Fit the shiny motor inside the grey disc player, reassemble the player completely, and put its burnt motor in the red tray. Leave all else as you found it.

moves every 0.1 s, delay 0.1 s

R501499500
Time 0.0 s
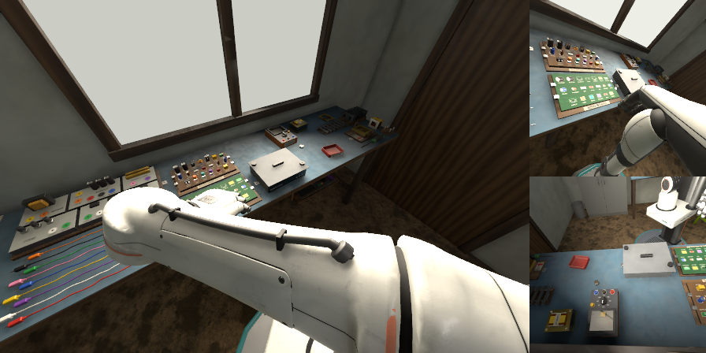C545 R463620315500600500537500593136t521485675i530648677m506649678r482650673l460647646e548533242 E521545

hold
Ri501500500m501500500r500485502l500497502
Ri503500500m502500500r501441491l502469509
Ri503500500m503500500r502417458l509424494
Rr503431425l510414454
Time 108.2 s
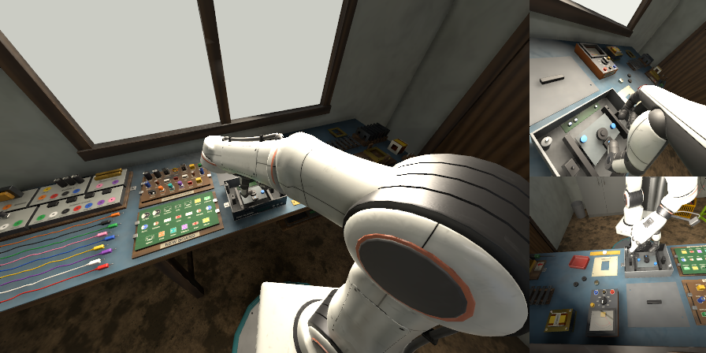C546 R489637365501600500576500565032t522529660i523604661m509562605r486557594l470556584e530533267 E504545

hold
hold
R501499500
hold
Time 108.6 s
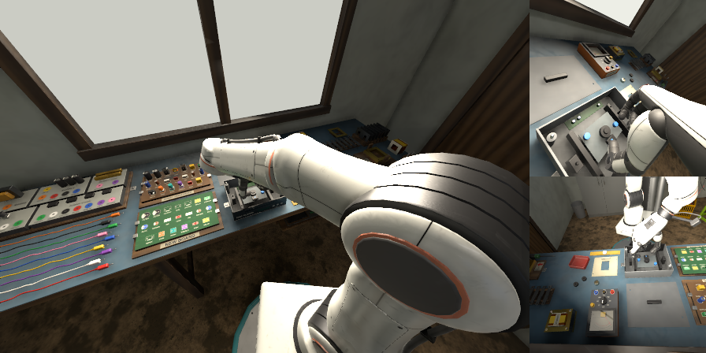C546 R488638365500600500575500566032t522529660i523604661m509562605r486557594l470556584e529533267 E504545

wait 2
R497503503t502506495i501495495
R494507507t503511495i502489496
R494510507t500505499i500495499m500500499r500500499l500500499
R496510504t500497499i500502499m500500501r500499500l500500501
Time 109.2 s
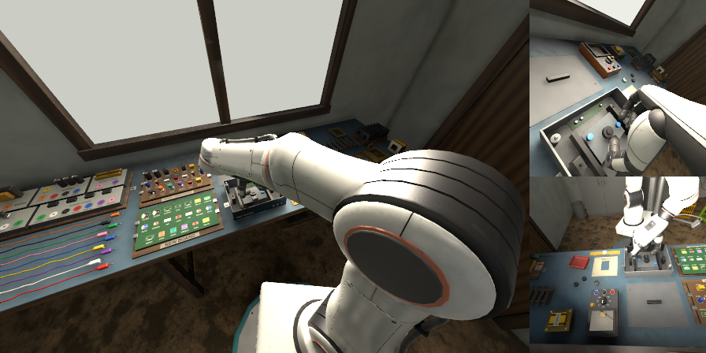C546 R487639366500600500575500566024t524535656i524598657m509562605r486557594l470556584e527534270 E504545

R499509502t500500499i500499499m500500501r500499500
R501508500t500498501i501494498m500501500r501500500l501500500
R501506499t501509497i503484495m500500496r500501497l501500497
R501504499t500505499i500498500m500500499r500501500l501500500
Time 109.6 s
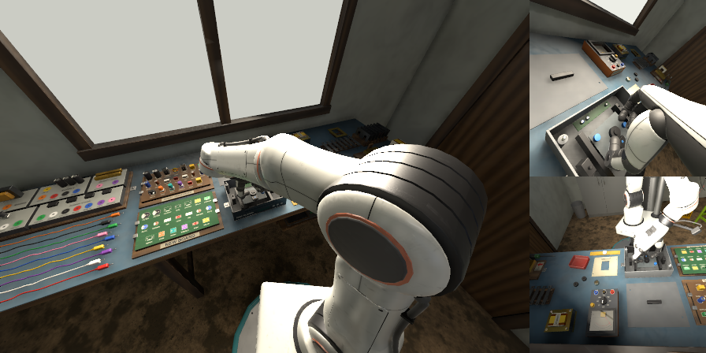C546 R486644368500600499575500566022t524535655i524595656m509562606r486557594l470556585e525535272 E504545

Rt501510496i500496498m500500499r500500499l500500499
R501500500t500500501i498506503m500500502r500500502l500500502
Rm500500502
Ri499504502
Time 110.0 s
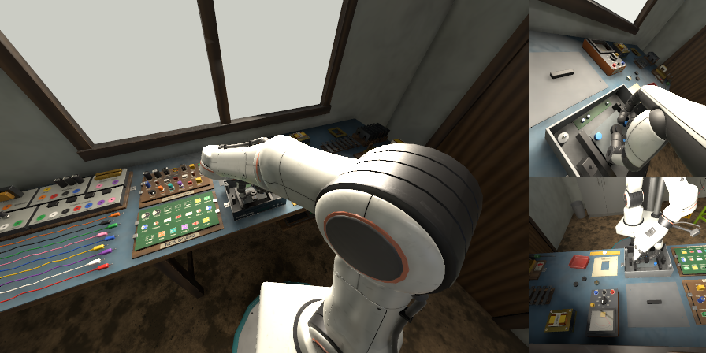C546 R486645368500600500575500566011t524543653i525589655m509562604r486557593l470556584e525535273 E504545

Rt500501500i500499500
Rt501506500i501495500
hold
Rt500504500i500495500
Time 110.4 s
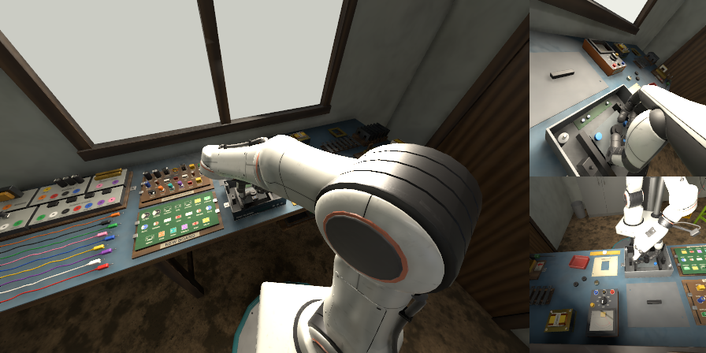C546 R486645368500600500575500566013t524543655i525591657m509562606r486557594l470556585e525535273 E504545

Rt500498500i500495500
Ri501495500
Ri501494500
Ri501494500
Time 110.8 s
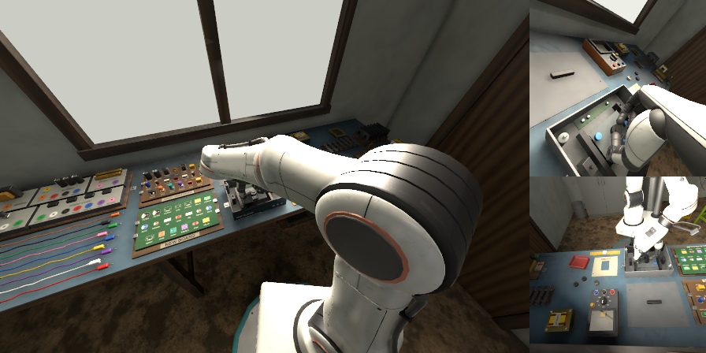C546 R486645368500600500575500566009t524543655i525585657m509562606r486557594l470556585e525535272 E504545

Rt500504499i500498499m500500499r500500499l500500499
Rt500507498i500498498m500500497r500500497l500500497
Rm500500495r500500496l501500496
Rt501507498i501495498m500500495r500500496
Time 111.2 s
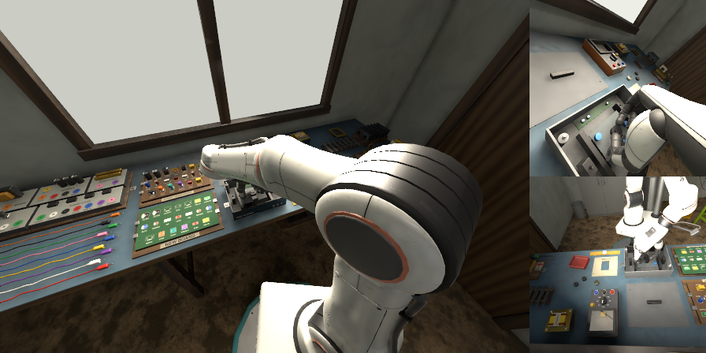C546 R486645368500600500575500566009t524542655i526584657m509562604r486557593l470556584e525535273 E504545

Rm500500496r500501496l501501497
hold
Rm500500498r499501497l500501498
hold
